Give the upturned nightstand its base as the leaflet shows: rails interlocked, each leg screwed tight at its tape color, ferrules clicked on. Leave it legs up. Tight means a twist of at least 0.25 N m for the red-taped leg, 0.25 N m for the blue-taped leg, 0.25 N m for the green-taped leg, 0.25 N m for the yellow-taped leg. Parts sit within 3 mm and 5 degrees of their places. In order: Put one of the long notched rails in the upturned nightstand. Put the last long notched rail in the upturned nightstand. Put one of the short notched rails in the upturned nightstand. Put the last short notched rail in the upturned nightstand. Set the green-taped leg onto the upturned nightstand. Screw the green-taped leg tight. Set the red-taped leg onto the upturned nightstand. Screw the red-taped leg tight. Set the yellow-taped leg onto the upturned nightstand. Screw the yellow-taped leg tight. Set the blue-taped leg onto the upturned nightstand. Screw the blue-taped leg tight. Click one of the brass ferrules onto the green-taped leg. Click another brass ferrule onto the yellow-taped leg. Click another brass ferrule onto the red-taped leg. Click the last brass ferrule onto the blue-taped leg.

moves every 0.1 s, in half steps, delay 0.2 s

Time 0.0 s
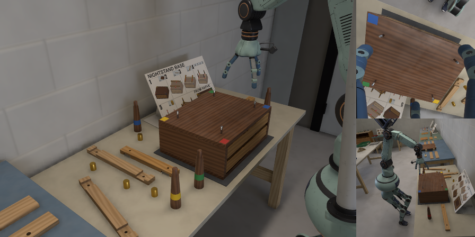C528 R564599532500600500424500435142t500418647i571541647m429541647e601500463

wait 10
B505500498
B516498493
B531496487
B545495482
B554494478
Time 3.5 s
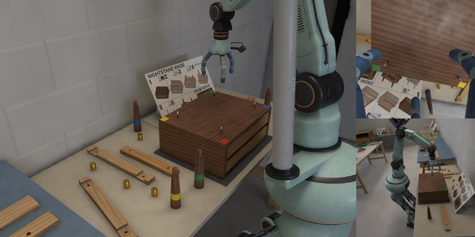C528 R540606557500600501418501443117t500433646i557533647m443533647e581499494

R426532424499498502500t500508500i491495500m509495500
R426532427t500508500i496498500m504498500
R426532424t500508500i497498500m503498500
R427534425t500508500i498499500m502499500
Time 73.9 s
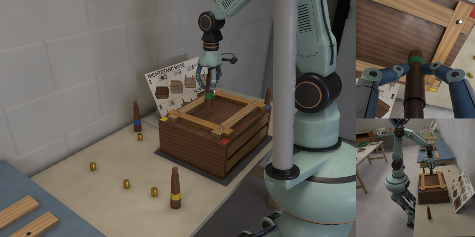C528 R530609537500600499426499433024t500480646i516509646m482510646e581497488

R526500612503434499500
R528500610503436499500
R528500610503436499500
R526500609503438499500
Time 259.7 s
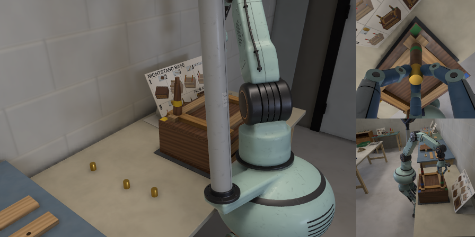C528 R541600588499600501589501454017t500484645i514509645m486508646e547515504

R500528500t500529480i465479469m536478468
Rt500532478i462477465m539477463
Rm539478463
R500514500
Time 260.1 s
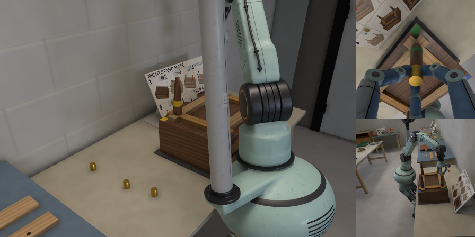C528 R541601588498600501589502454016t500484645i514509644m486508645e547515504

R500504500
R500496500
R500490500
R500490500t500530480i464479468m537479466
R500490500t500531479i464478467m538479465
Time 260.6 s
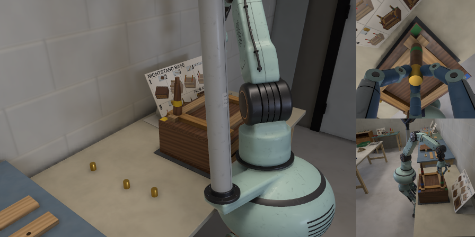C528 R541600588498600500589502454016t500484645i514509645m486508645e547515504

Rt500532477i463477464m539478462
hold
Rt500525484i469482475m532482474
R500496500t500509496i488493494m512493494
R500500500t500499500i501500500m499500500
Rt500498500i501501500m499501500
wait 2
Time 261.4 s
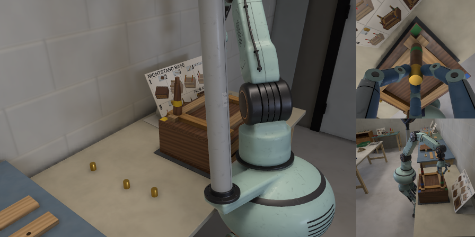C528 R541600588498600500589502454020t500483646i515510646m484509646e547515504

Rm501499499
hold
Ri499499500m502499499
R500498500t500494500i505502500m495503499
R498478499t500489501i510504501m491505500
R491462499t500489501i511505500m490506500
R455480496500496500500t500494501i507503501m494504501
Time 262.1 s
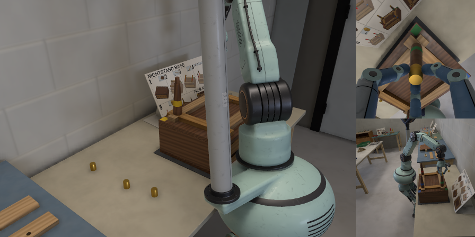C528 R541599588498600500589502454026t500479645i517511645m482510646e547515504

R418510493500492500500i502501501
R399532485501490498500
R396542476500490500500
R402542466500490500500
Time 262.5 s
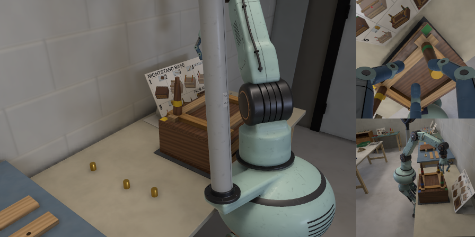C528 R530597587498600500591502458044t500471646i527515647m474515646e544514503

R407544459500490500500
R410544454500490500500
R411544450500490500500
R411544446501490503500
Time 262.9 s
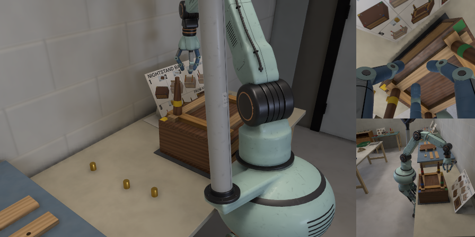C528 R508607579499600500594501465043t500471646i525514647m474515646e535515501

R414542445501492503500
R416542442500492500500
R417544440500490500500
R420546437500490500500
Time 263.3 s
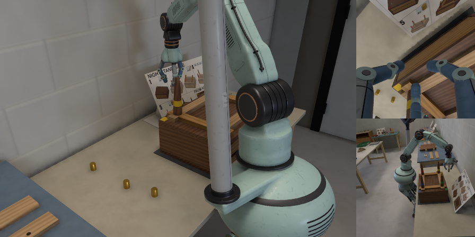C528 R490616567499600501596501471043t500471646i525514647m474515646e528515498

R421544435499490502500
R421544435499490502500
R422542436500490500500
R421544435500490500500
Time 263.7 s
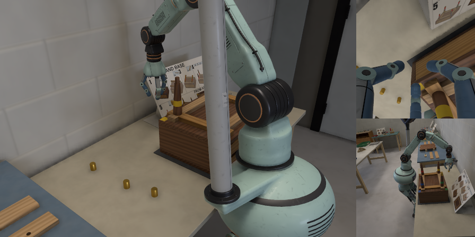C528 R472626553499600500598501478043t500471646i525514647m474515646e519517495

R421544435499492502500
R421544435499492502500
R420544437500490500500
R421544435502490501500
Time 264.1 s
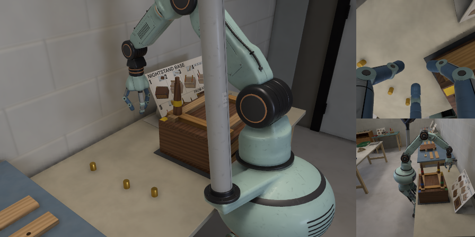C528 R455636539500600500599500485043t500471646i525514647m474515646e509521492

R419544434501490503500
R422544436499490502500
R421544438500490500500
R422544436500492500500
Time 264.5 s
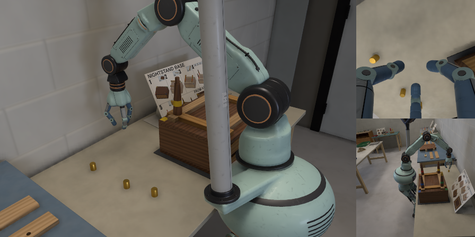C528 R438645524500600501600501493043t500471646i525514647m474515646e498528489

R421544435499492502500
R422544436499490502500
R429542441500490500500
R448544458
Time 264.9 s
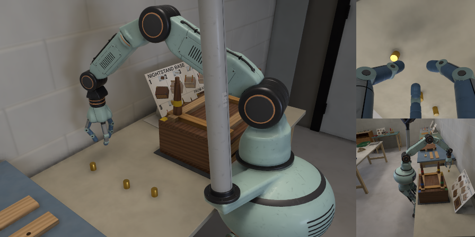C528 R421655510500600500600500499043t500471646i525514647m474515646e486539484

R473540479501498503500
R490524493
hold
hold
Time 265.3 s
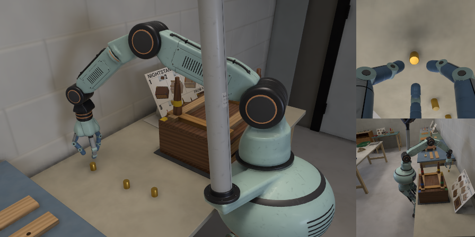C528 R412664502500600500600500503043t500471646i525514647m474515646e478550479

hold
R500520500500498500500
R500542500
R500558500
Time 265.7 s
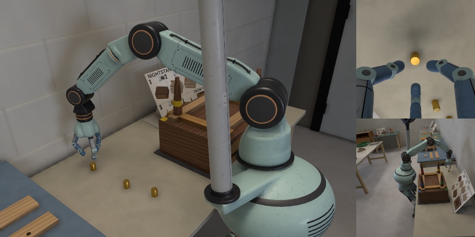C528 R411664502499600500600501503043t500471646i525514647m474515646e478550479

R498560499
R500550500
R500534500
R500518500
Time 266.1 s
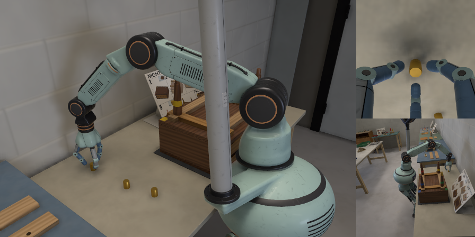C528 R411676502500600500600500504043t500471646i525514647m474515646e475558480

hold
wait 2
Rt500504500i495497499m504498500
hold
Rt500504500i495497500m504498500
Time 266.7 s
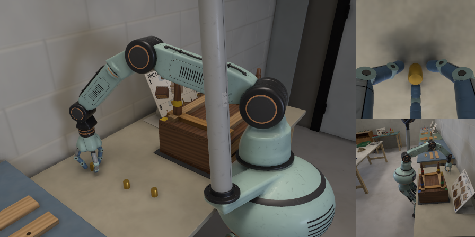C528 R411680502500600500600500504043t500471646i525514647m474515646e475561480

Rt500504500i496498500m504497500
Rt500504500i496498500m504497500
Rt500504500i496498500m504497500
Rt500504500i496498500m504498500
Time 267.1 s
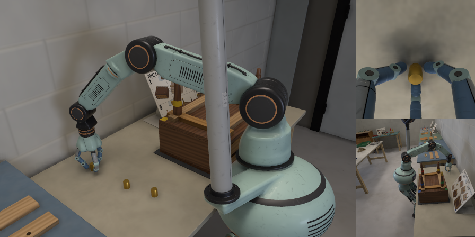C528 R411679502500600500600500504033t500475646i520511647m478513646e475561480

Rt500504500i496498500m504498500
Rt500504500i496497500m504498500
Rt500502500i498499500m504498500
Rt500499500i500500499m502499500
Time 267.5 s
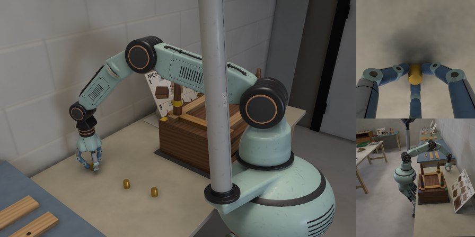C528 R411679502500600500600500504023t500480646i516509647m483510647e475561480

Rt500505498i493496496m506496497
Rt500510496i487492493m511493494
Rt500510496
Rm511494494
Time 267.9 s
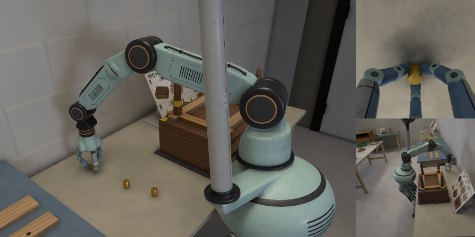C528 R411679502500600500600500504020t500481647i515509646m485509647e475561480

Ri490493495
hold
hold
R500478500
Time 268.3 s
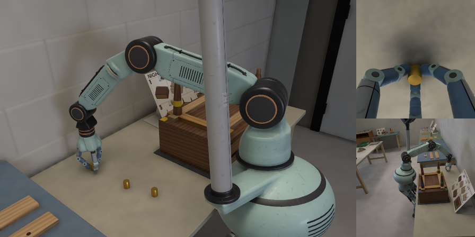C528 R411680502500600500600500504018t500482646i514508646m485508646e475561480

R500452500
R499424502
R500410500
R500420500t500510495i488493494m511494494
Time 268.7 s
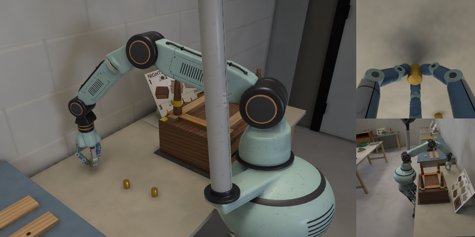C528 R411673502499600501600501504018t500482646i514508646m485508646e476557480

R501444498t500509496i489493495m510495495
R500472500
Ri489493494
Rm510494495
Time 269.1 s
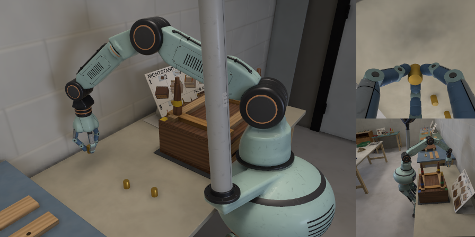C528 R411658502499600501600501504018t500482646i514508647m485509646e479547479

hold
R502498501
R516486506
R533472512
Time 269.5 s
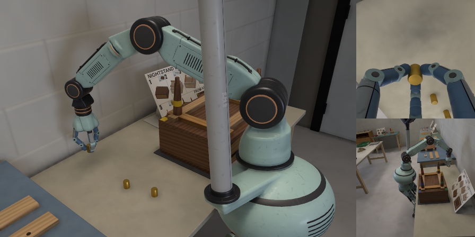C528 R412658502500600500600500504018t500482646i514508646m485508646e480546479

R557454519
R574440526
R580434527t500509496i489492494m511494494
R582432528t500511495i487491493m513493493
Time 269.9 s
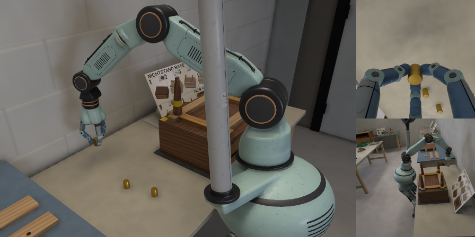C528 R420650505499600501600501504018t500482646i514508646m485508646e485538480

R582432528t500512495i485490492m514492492
R582434528t500513494i485490491m515491491
R583434531
R584432530
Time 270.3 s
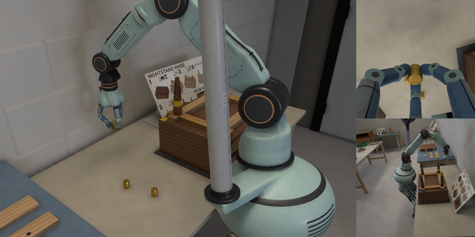C528 R438636512499600501600501504018t500482646i514508646m485508646e499522481

R582432528
R582432528
R581434530
R582434528
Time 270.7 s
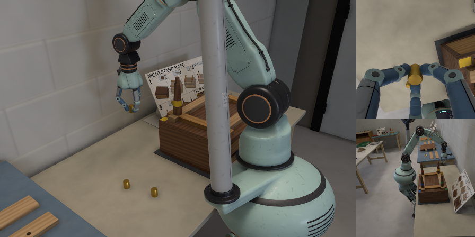C528 R456621518499600501600501504018t500482646i514508646m486508646e514510479

R582432528
R582432528
R583432531
R581434530
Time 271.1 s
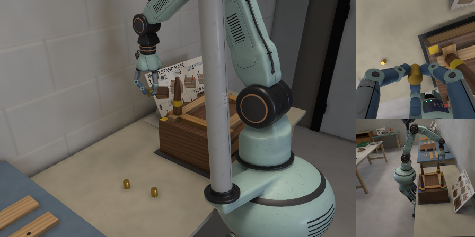C528 R474607524499600501600501504018t500482646i514508646m486508646e528502474

R581434530
R578438528
R554468519
R531498511
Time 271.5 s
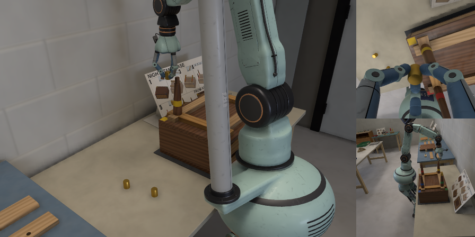C528 R491593531499600501600501504018t500482646i514508646m486508646e539496468

R513508506t500511495i487492493m512493494
Rt500509496i489493494m510495495
hold
R500500500
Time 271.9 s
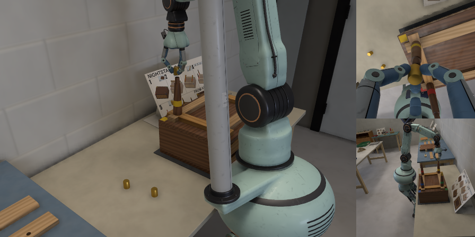C528 R497591533499600501600501504018t500482646i514508646m485508646e542495466

R500502500
R502508501
R503514502
R502516501502500501500
R500514500
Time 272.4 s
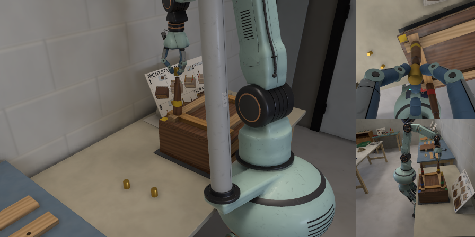C528 R497592533500600501600500504018t500482646i514508646m485508646e542496466

R500512500
R500510500
hold
R500502500
